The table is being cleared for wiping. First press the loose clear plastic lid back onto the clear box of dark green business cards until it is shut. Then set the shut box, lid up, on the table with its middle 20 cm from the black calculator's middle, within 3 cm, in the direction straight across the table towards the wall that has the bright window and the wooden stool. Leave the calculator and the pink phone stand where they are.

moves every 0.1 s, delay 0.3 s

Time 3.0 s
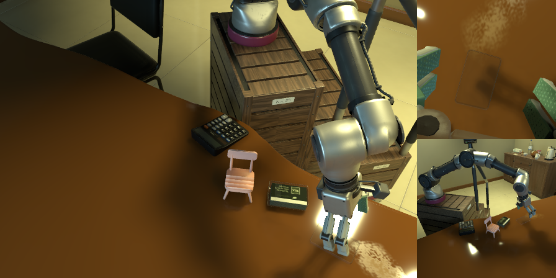C547 R575683354529594480443500418112

R500500502500500500470
R498509504
R497520507
R500526505
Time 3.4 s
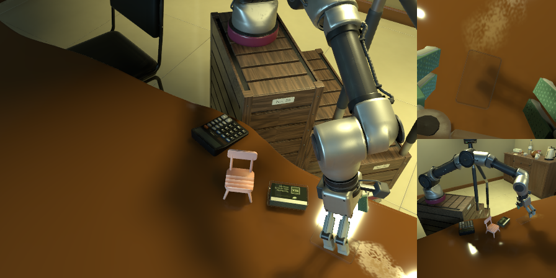C547 R575683354529594480443500418112

R503526502
R505520499
R505514499
R503507499
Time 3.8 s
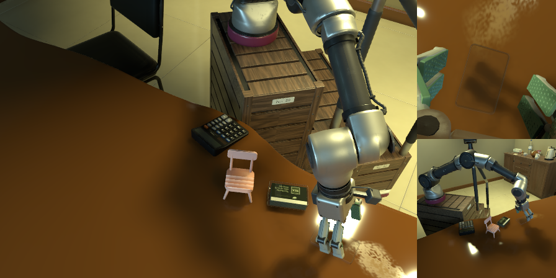C547 R574693356529594481443500418089

R502502500
R501499501
hold
R501498501500500500477
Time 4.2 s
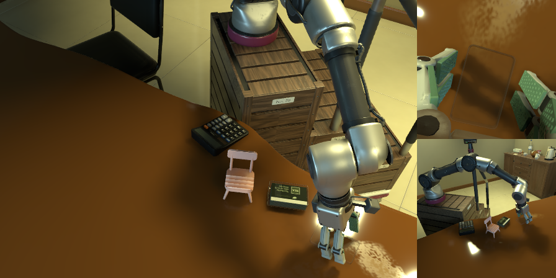C547 R576699355529594481443500418082

hold
hold
hold
hold
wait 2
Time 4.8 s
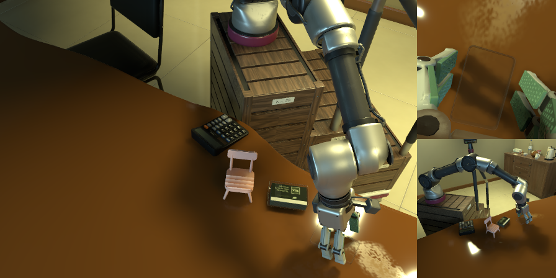C547 R576699355529594481443500418082

hold
R500499501500500500491
hold
hold
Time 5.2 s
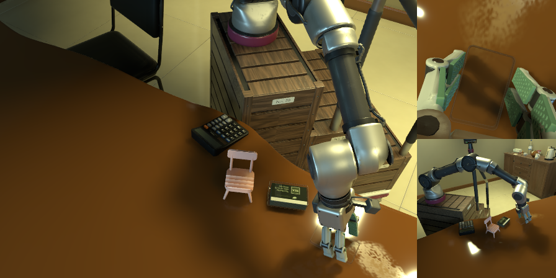C547 R576699355529594481443500418065

R498489502
R493479503499499500500
R482473508500495501500
R472474515500490501500
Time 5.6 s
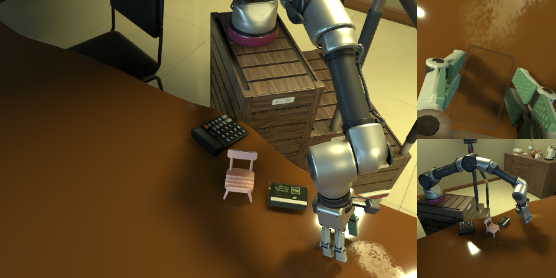C547 R576699355529594481443501418064

R467478525501486500500
R467482533501484500500
R471487540501483500500
R477490544501483500500
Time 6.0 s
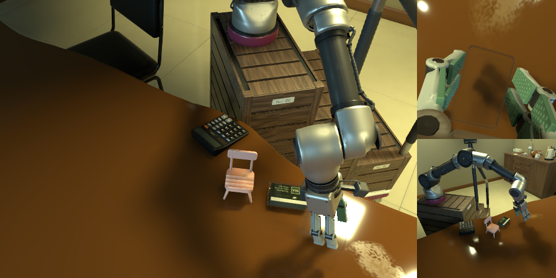C547 R566688360530594483452499412064

R485494543501486500500
R491498539501490500500
R497503529501493500500
R500506519
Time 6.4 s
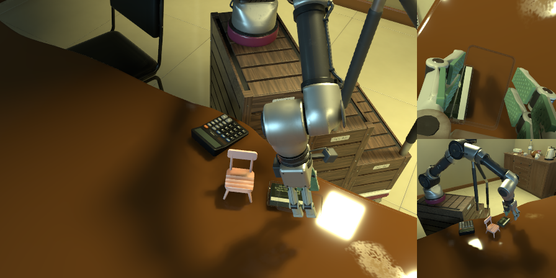C547 R555684379534594491477499403064

R501505510
hold
hold
hold
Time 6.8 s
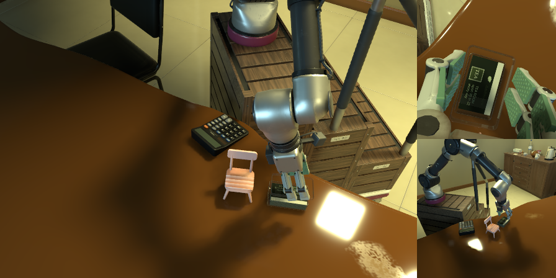C547 R554686388535594494482500402064

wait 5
R499506500
R498512500
R498512500
R499507501
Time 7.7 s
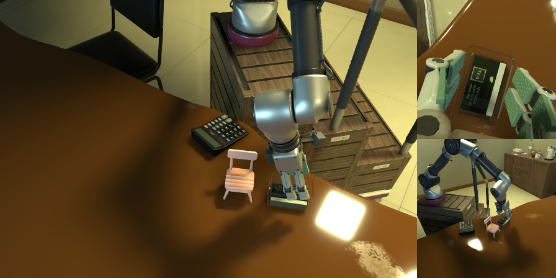C547 R554687388535594494483500402064

R500505501500500501500
R501505501
R501505501
R501506501
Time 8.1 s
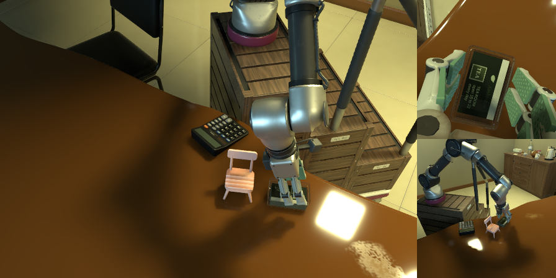C547 R553692387535594494483500402064

R501505501
R501505501
R501505501
hold
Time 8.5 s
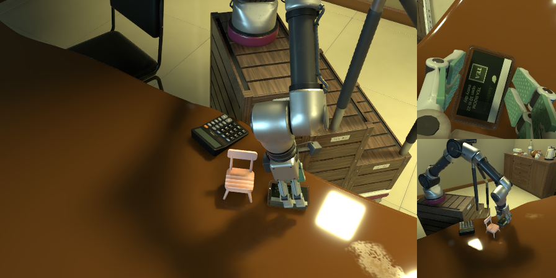C547 R553694387534594494483501402064

R501501501
R501497501
R501492501
R501487501
R501485501
R501487501
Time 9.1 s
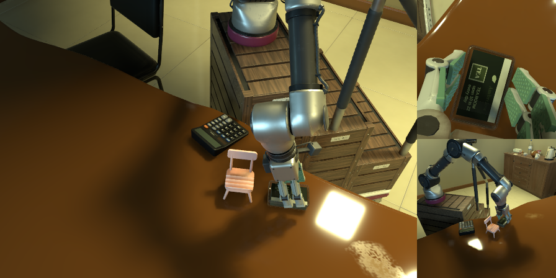C547 R553694387534594495483501402065

R500491501
hold
hold
hold
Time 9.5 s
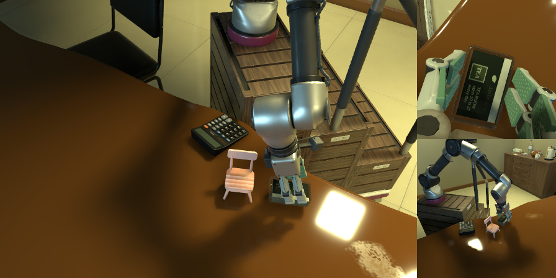C547 R553689387534594494483500402064

R500487499
R499474495500501500500
R494463486500503500500
R489459479501506501500
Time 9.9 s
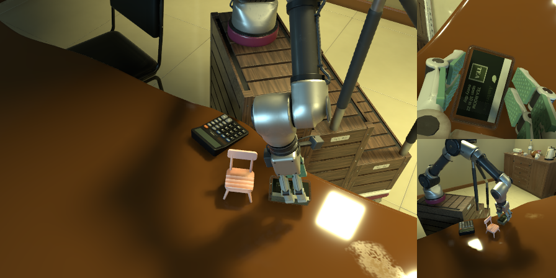C547 R553688387534594495483501402064

R481462475501512502500
R475468475501516503500
R470475480501517503500
R468481485501518502500
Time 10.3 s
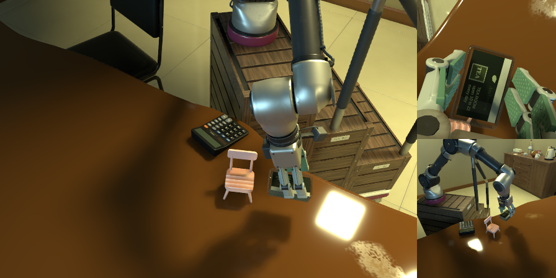C547 R549673380533594493475501403064

R467488490500518502500
R466492495500518502500
R467496500500518502500
R467499503500518502500
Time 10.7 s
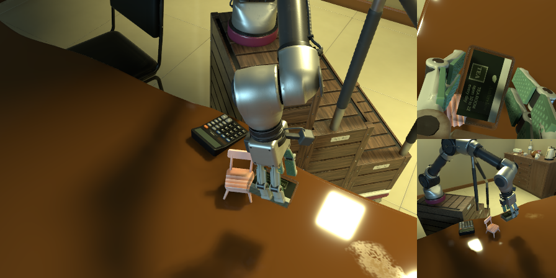C547 R535663372527595487451502413064

R468501507500518502500
R469503509499518502500
R471505511499518501500
R471506513499518501500
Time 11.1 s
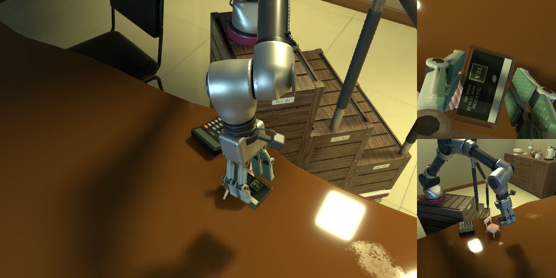C547 R520663372520596481429501430064

R471507515499518501500
R472508516499518501500
R473511518498518500500
R473513521498518500500
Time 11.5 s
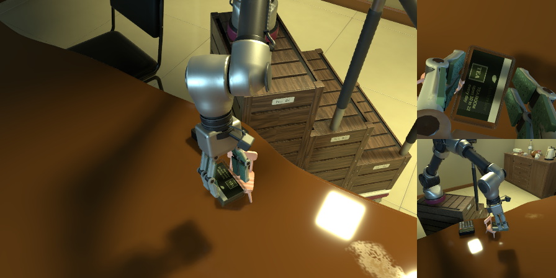C547 R507666377513596475412500452064

R472515524498518500500
R472518526497518499500
R473523529497516499500
R475526530498514500500
